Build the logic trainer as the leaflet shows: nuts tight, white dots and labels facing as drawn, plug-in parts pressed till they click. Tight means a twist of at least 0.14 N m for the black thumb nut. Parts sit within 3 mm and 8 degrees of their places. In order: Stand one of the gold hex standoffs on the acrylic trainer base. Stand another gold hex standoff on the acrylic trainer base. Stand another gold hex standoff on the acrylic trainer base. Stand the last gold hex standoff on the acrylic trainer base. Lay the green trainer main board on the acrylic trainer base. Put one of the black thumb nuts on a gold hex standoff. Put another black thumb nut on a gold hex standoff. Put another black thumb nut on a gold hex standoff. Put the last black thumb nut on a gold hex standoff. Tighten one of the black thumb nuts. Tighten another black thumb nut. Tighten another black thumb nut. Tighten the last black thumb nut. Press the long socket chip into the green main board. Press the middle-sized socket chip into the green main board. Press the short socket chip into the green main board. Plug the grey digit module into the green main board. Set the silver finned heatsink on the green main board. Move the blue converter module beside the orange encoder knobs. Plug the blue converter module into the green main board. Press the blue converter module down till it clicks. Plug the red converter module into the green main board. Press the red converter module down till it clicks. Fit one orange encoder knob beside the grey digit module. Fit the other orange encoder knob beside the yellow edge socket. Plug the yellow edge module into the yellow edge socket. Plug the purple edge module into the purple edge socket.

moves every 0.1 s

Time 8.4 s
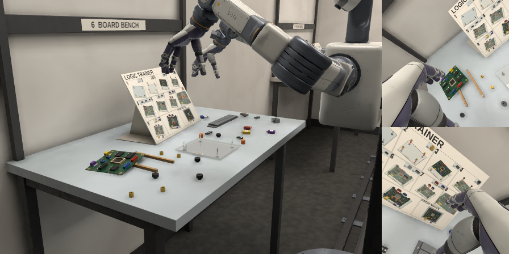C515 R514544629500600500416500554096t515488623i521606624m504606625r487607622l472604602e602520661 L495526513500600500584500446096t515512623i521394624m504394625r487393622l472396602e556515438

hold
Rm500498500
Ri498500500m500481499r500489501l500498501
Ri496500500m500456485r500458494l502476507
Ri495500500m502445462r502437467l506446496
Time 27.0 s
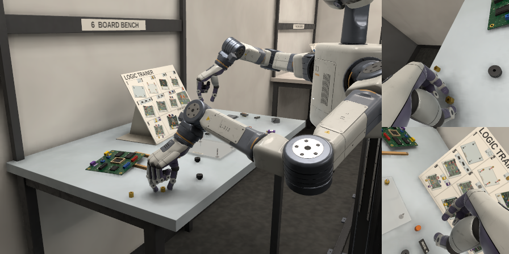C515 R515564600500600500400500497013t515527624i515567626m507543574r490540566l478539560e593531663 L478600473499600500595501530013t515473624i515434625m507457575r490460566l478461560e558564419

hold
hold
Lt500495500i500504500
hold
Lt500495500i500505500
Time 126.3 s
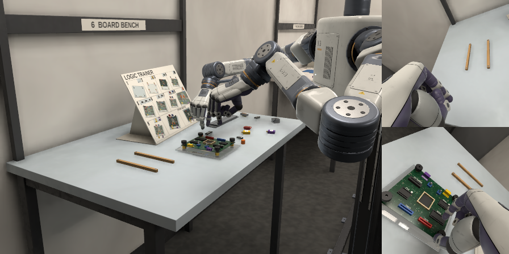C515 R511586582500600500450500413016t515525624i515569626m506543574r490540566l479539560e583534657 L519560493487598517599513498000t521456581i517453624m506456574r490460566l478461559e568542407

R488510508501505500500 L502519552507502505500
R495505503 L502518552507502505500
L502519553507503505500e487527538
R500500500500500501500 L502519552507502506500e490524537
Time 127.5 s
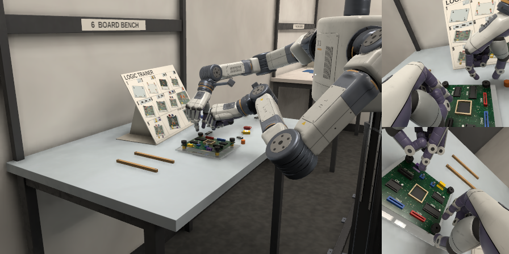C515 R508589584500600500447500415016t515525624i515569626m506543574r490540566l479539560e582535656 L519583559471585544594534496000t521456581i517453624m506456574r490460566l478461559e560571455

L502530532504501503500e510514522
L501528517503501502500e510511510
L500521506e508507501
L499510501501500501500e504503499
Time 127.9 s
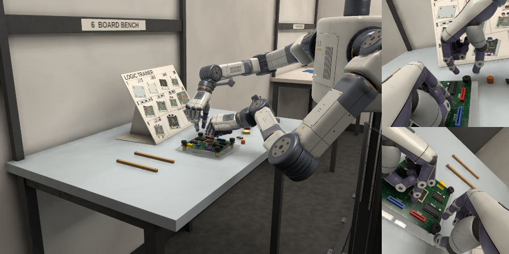C515 R508589584500600500447500415016t515525624i515569626m506543574r490540566l479539560e582535656 L520594568469582548593537496000t521456581i517453624m506456574r490460566l478461559e563575461

hold
L500501499
hold
hold
hold
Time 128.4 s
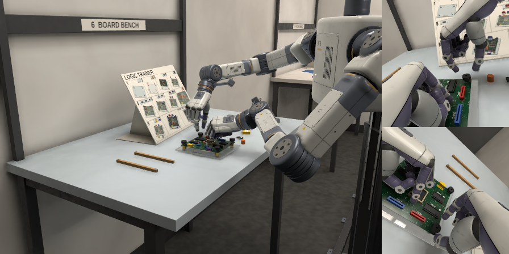C515 R508589584500600500447500415016t515525624i515569626m506543574r490540566l479539560e582535656 L520594568468582548592538496000t521456581i517453624m506456574r490460566l478461559e564576461

L500503500
L500509500
L500514500
L500515500
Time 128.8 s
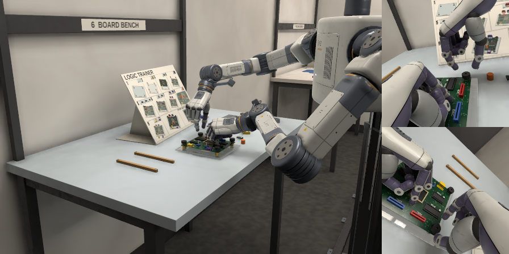C515 R508589584499600500447500415016t515525624i515569626m506543574r490540566l479539560e582535656 L520596568468581549592539496000t521456581i517452625m506456574r490460566l478461559e565577460

L500518500500500499500
hold
L498516500
hold
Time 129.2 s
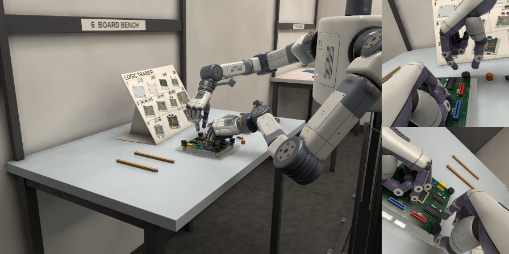C515 R508589583499600500447500415016t515525624i515569626m506543574r490540566l479539560e582535656 L520596568467580550592540497000t521456581i517451625m506456574r490460566l478461559e566577460

hold
hold
R497507501499500499500t500501500i500499500
R496513502
R497516502
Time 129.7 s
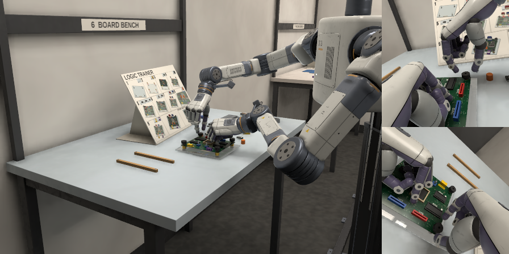C515 R508591584500600500447500415015t515526624i515569626m506543574r490540566l479539560e582536656 L520596568467580550592540497000t521456581i517451625m506456574r490460566l478461559e566577460

R498515501
R498511501
R498505501
Li499501499
hold
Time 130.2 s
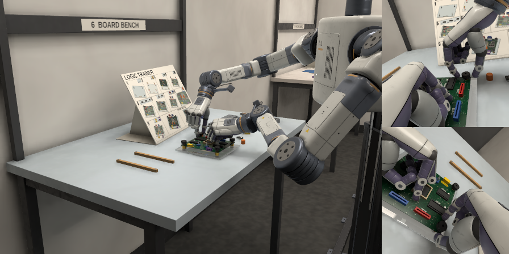C515 R508594584500600500447500415015t515526624i516569626m506543574r490540566l479539560e582537655 L520596568467580550592540497000t521456581i517451625m506456574r490460566l478461559e566577460

L498516500i500502499
hold
R498501501
R497502501
R496502502
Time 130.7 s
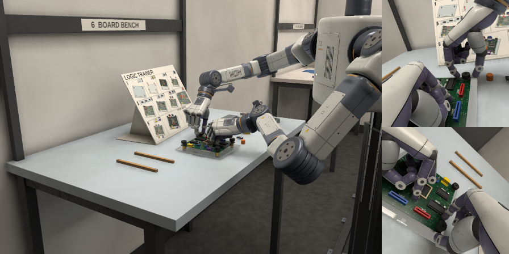C515 R508595584500600500447500415015t515526624i516569626m506543574r490540566l479539560e582537655 L520596568467580550592540497000t521456580i517452624m506456574r490460566l478461559e566577460

hold
hold
hold
Rt500505500i500495500 Li499500500
hold
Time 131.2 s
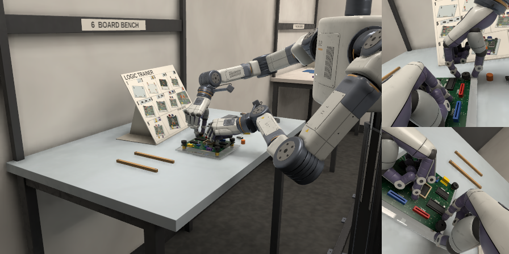C515 R507595584500600500447500415011t515528624i516566626m506543574r490540566l479539560e582537655 L520596568467580550592540497000t521456580i517452625m506456574r490460566l478461559e566577460

Rt500505500i500494500
Rt500504500i500494500 Li499500499
Rt499504500i500494500 Li499499500
Rt500501500i500497499 Li499500499
Rt500505498i501493497m500500499r500500499l500501499 Li499499500
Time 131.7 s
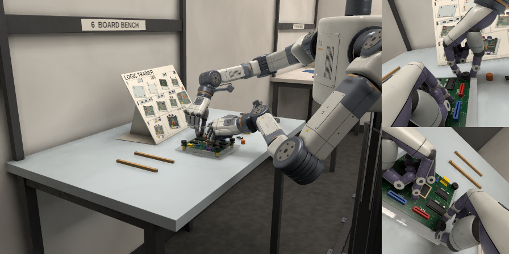C515 R507594584500600500447500415006t515531625i515562626m506543574r490540566l479539560e582537655 L520596568467580550592540497000t521456581i517452625m506456574r490460566l478461559e566577460

Rt501509497i502490496m500500497r500500497l500500497
Rl501500497 Li499498500
Rm500500497r500500497l501500497
Rt501509497i501490497m500500497r500500497l501501497 Li499497500
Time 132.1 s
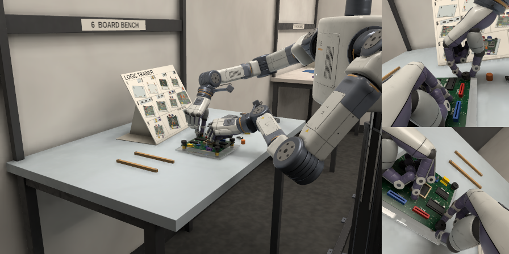C515 R507595584500600500447500415005t515532624i516561625m506544571r490540563l479539557e582538655 L520596568467580550592540497000t521456581i517452625m506456574r490460566l478461559e566577460

Rm500500497
Rm500500497r500500497l500500498 Li498496500
Ri502489497m500500497r500501497l500500498
Rt501509498m500500497l500500498 Li498496501
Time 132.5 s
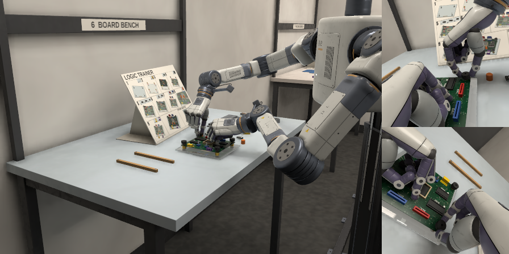C515 R507595584500600500447500415005t515532624i515561625m506544567r490540559l479540554e582538655 L520596568467580550592540497000t521456581i517451625m506456574r490460566l478461559e566577460

Li498495501
Rm500500497r500501498l500501498
hold
hold
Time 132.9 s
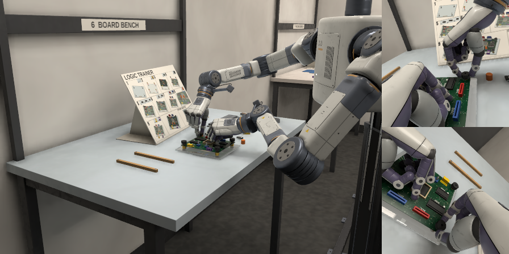C515 R507595584500600500447500415005t515532624i516561626m506544564r490541557l478541551e582538655 L520596568467580550592540497000t521456581i517451625m506456574r490460566l478461559e566577460

Rm500501499r499501499l500501499 Li498495501
hold
Li498494501
Li498494501
Li498494501
Li498494501
hold
Rt501510497i501490497 Li498494501
Rt500501499i500500499m500500502r500500501l500500501 Li498493501
Rt500495500i500505500r500499502l500499502 Li498493501
Rt497496500i503504500m500500503r500499503 Li498493501
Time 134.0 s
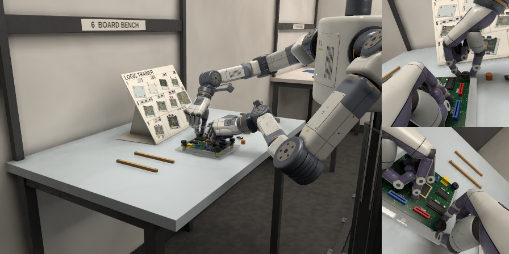C515 R507595584500600500447500415009t515530624i516565625m507545565r490541557l478541552e582538655 L520596568467580550592540497000t521456581i517450625m506456574r490460566l478461559e566577460

Rt492499500i508501500l501499502 Li498493501
Rt488503500i512496500m500500502r500500502
Rt488506500i511494500m500500502r500500502l501500502
Rt494507500i505493500
